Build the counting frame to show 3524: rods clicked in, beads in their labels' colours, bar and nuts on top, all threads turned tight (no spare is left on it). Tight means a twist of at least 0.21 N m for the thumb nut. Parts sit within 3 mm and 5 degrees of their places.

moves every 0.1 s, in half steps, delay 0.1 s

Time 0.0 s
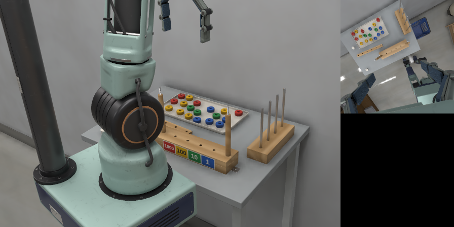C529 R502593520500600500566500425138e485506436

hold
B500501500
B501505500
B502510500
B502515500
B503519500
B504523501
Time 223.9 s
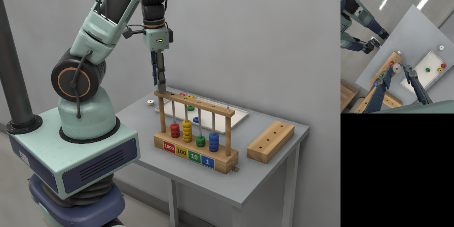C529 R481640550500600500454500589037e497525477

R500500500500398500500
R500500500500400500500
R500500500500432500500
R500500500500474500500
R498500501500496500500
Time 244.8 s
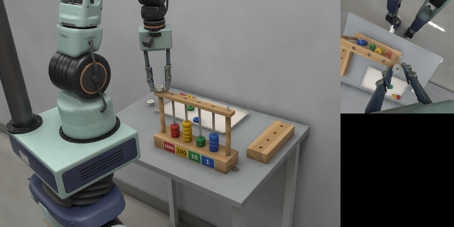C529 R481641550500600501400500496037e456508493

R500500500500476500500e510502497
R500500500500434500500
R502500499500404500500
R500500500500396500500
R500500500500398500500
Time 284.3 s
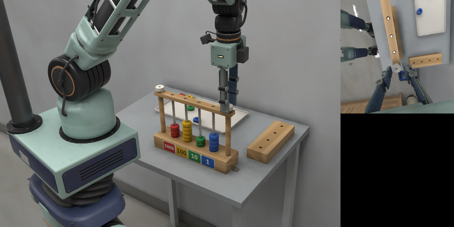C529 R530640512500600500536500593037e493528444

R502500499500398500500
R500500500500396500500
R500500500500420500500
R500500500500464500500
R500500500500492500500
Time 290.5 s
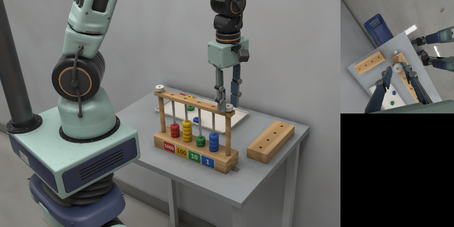C529 R530640512501600500432500426037e476512476

R500500500501398502500e512506475
R500500500500398500500
R499500498500398500500
R500500500500398500500
R500500500500396500500e514506472
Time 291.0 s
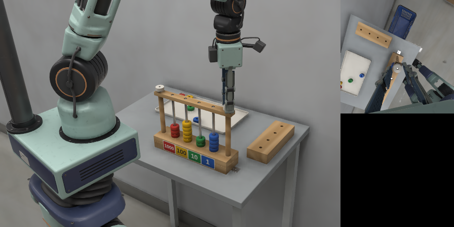C529 R530640512500600500523500403037e478513470

R500500500500396500500
R500500500501398502500
R500500500501398502500
R500500500502398499500e516514466
R500500500502398499500
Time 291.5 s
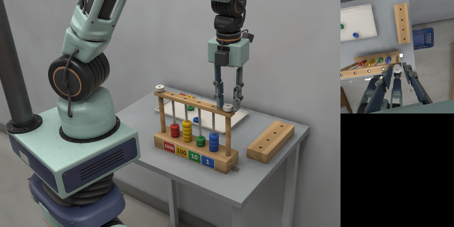C529 R530640512500600500594500465037e483516462

R500500500500396500500
R501500502500398500500
R500500500500398500500e526524459
R502500499500398500500
R502500499500398500500
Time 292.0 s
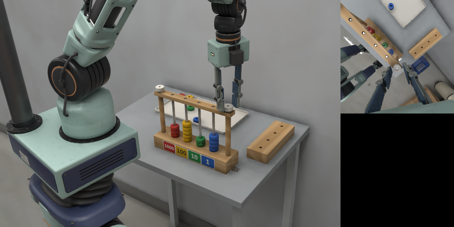C529 R530640512500600500582500558037e489522452

R500500500500398500500
R500500500500398500500e527536458
R500502500500398500500
R500502500502398499500
R500500500502396499500
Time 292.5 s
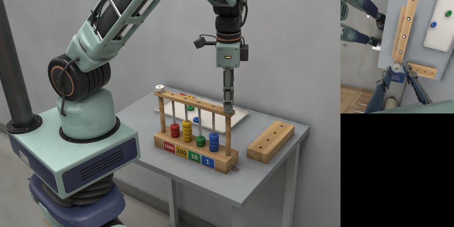C529 R530640512500600500498500600037e496531441

R500500500500404500500e526542468
R500500500500440500500
hold
hold
R500500500500502500478
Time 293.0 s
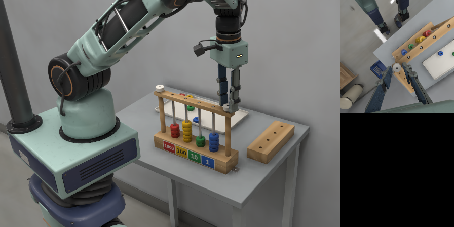C529 R530640512500600501453500588037e499537436

hold
hold
hold
hold
hold
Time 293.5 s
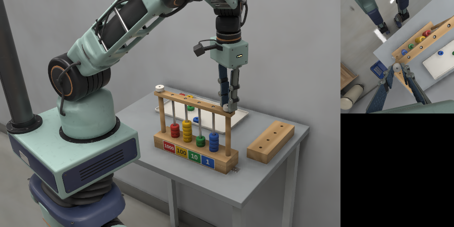C529 R530640512500600501454500589026e499537436

R500500500500544500500
R498500501500590500500
R498502501498606501500e476460536
R499502503498606501500
R499502503500606500500
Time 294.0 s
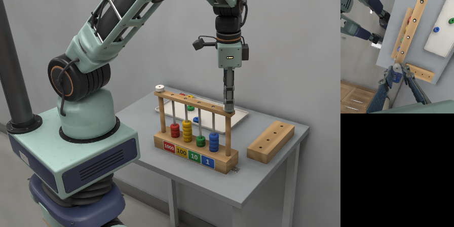C529 R530640511500600500525500597026e494528444

R499502503500606500500
R499502503500608500500e474468541
R500502504500606500500
R500502504500606500500
R500502504500606500500
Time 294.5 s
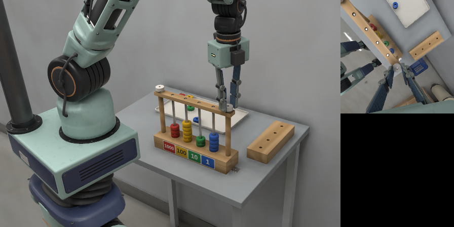C529 R530640511500600500595500530025e486519455

R500502504500606500500e481480540
R500502504500606500500
R500502504500606500500
R502502504500608500500
R502502504500606500500e490492528
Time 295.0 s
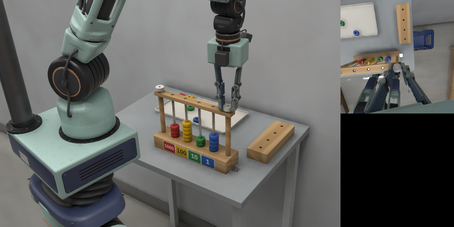C529 R530640511500600500576500435025e480514465

R502502504500606500500
R502502504500606500500
R502502504500606500500
R502502504500606500500
R502502504500606500500e494498519
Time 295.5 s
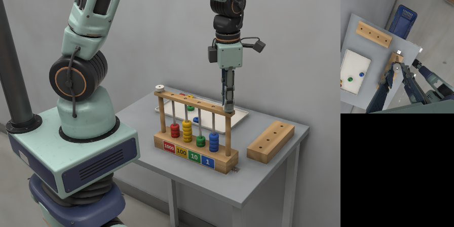C529 R530640512500600500485500401025e477512473

R504502503498606501500
R503502501498602501500
R503502501500582500500
R503502501500560500500
R501502502500548500500
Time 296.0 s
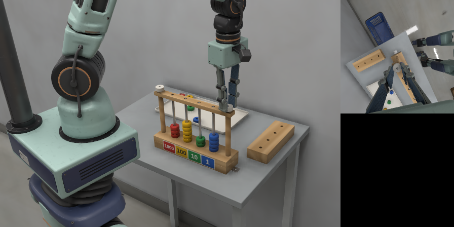C529 R530640512500600500417500444025e475511477

R501502502500546500500
R501502502498548501500
R501502502500546500500
R501502502500534500500
R500502500500524500500
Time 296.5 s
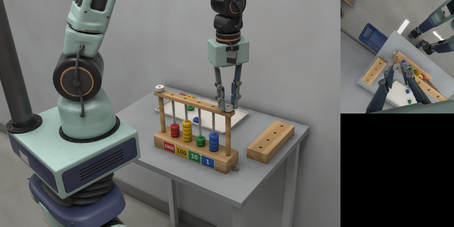C529 R530640512500600500402500479026e474511479

R502502499500520500500
R500502500500518500500
R500502500500518500500e503502496
R500502500500518500500
R502502499500518500500
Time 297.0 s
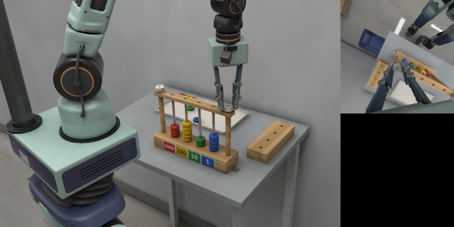C529 R530640512500600500400500494027e474511479

R500502500500518500500
R500502500500518500500
R500502500500516500500
R500502500500516500500
R500502500500520500500
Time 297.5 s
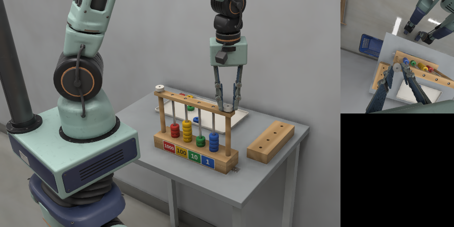C529 R530640512500600500400500509027e474511479

R500502500498530501500
R500502500498540501500
R500502500500546500500
R500502500500548500500
R500502500500548500500
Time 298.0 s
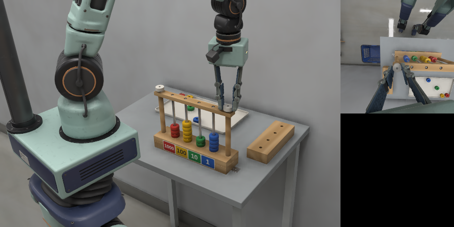C529 R530641512500600500410500544026e473511481

R500500500500542500500
R499500498500528500500
hold
hold
R498500501500502500515
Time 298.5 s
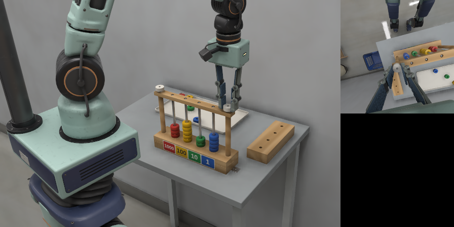C529 R530641512500600500420500560026e473511482

hold
hold
hold
R502500499
hold
hold
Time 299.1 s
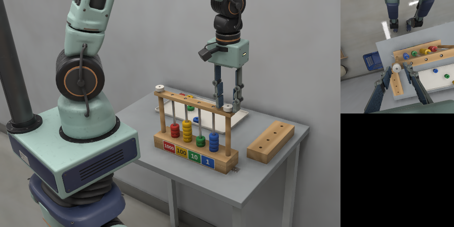C529 R530641512500600500421500561042e473511482

hold
R500488500
R500474500
R498450496
R493430492
R485424481
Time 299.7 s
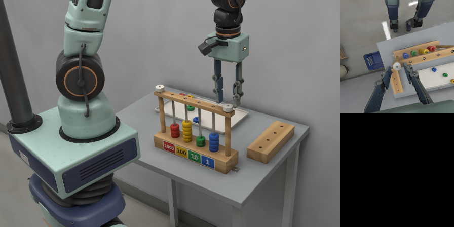C529 R530633511501600500421500561042e465508480

R479432473
R480454475
R483476482
R493490490
hold
